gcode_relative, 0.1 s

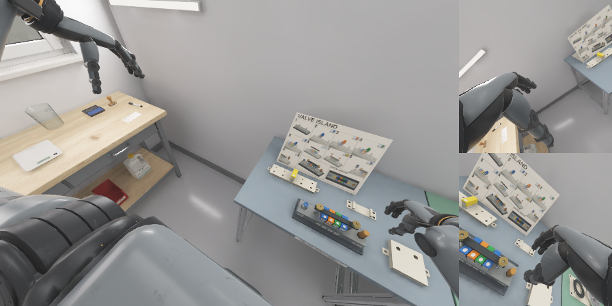R 535 -325 208, 0 0 -100, 100 -3 0, 48, tips 17 15 124, 26 79 125, 6 79 125, -13 40 67. L 329 509 553, 0 0 -100, -100 0 0, 96, tips 17 13 122, 29 -106 123, 6 -107 125, -18 -107 121. Base. Camera 118 41 720, 58 35 -73, 51 -86 0

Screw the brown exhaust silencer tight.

T1 G91 G1 X0.0 Y0.0 Z0.0 A0.0 B0.0 C0.0 S51.0
